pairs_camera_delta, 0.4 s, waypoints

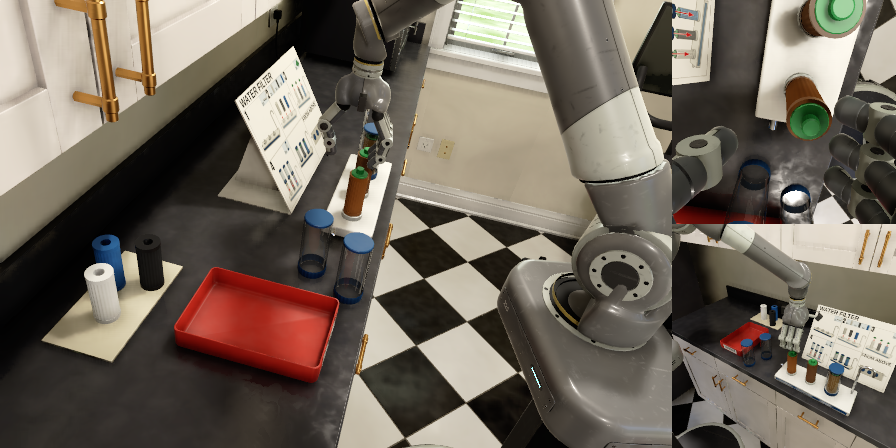R 37 -163 1095, -14 79 60, 99 16 1, 69, tips 0 -47 176, 30 45 178, 0 45 178, -30 45 178. Camera 1640, 14 -79 -60

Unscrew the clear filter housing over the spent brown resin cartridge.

position x=+31 y=-53 z=+60 rotation rx=-5.9 ry=+34.9 rz=+26.9 grip=+1 thumb thumb_x=+0 thumb_y=+0 thumb_z=+0 index index_x=+0 index_y=+0 index_z=+0 middle middle_x=+0 middle_y=+0 middle_z=+0 ring ring_x=+0 ring_y=+0 ring_z=-1
